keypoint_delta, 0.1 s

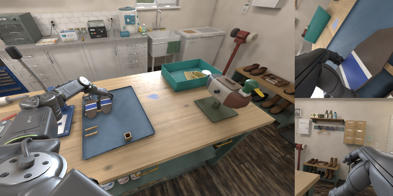R 546 396 132, 26 61 75, 84 -52 14, 67, tips 13 0 105, 17 79 106, 3 82 105, -11 80 102, -23 73 92. L -294 567 600, -7 98 20, -94 1 -34, 68, tips 13 0 105, 20 -80 106, 6 -81 105, -8 -35 48, -18 -34 43. Base. Head 27 42. Camera 1478, 0 68 74, 100 0 0

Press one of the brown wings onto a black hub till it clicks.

R443491545501494499443494526t500512500i500492499m500488500r500488500l500491499 L508453498520504498492501490t501471498i499515501m500515499r500500500l500500500 B500500500
